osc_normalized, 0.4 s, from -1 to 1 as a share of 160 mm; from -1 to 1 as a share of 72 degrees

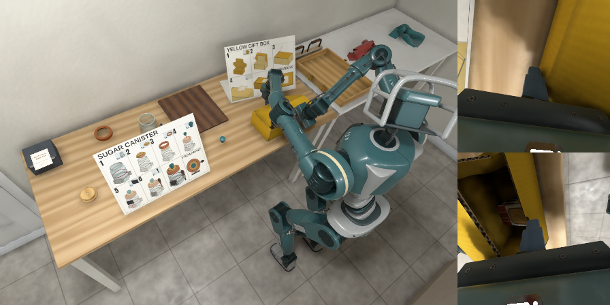R 409 -5 116, 43 1 -90, -90 -1 -43, 0. L 601 9 59, 0 0 -100, -100 -2 0, 0. Base. Camera -166 822 1159, 45 -35 -82, -53 -85 7

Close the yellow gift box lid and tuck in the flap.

[-0.017, 0.002, -0.179, -0.005, 0.093, -0.005, 1.00, 0.000, -0.003, 0.003, 0.000, 0.000, 0.000, 1.00, 0.000, 0.000, 0.000]
